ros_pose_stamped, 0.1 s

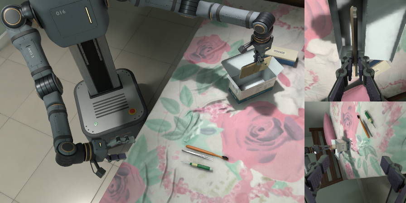R 638 45 227, 1 88 -47, 0 -47 -88, 100. L 423 703 198, -3 13 -99, -100 -8 2, 9. Camera 1153 73 1204, -57 10 -82, 32 94 -11
right_pose: {position: {x: 0.6384, y: 0.0447, z: 0.2274}, orientation: {x: -0.857, y: 0.001, z: -0.004, w: 0.515}}
right_gripper: {position: 0.1002}
left_pose: {position: {x: 0.4231, y: 0.7027, z: 0.1980}, orientation: {x: -0.731, y: 0.679, z: 0.055, w: 0.036}}
left_gripper: {position: 0.0086}

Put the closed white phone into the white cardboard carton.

right_pose: {position: {x: 0.6386, y: 0.0448, z: 0.2274}, orientation: {x: -0.856, y: 0.000, z: -0.004, w: 0.516}}
left_pose: {position: {x: 0.4252, y: 0.7018, z: 0.1413}, orientation: {x: -0.731, y: 0.679, z: 0.055, w: 0.037}}
left_gripper: {position: 0.0000}
